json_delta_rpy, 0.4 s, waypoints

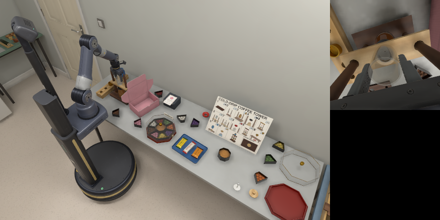R 489 101 218, 1 0 -100, -2 -100 0, 53. Base. Camera -505 -1186 1476, 53 42 -73, 59 -81 -4

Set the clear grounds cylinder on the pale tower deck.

{"arm": {"position": {"x": 0.2, "y": -0.1, "z": -2.6}, "rotation": {"roll": 0.1, "pitch": 0.0, "yaw": 0.0}, "grip": 0.64}, "base": {"forward": 0.0, "left": 0.1, "turn_left": 0.0}}
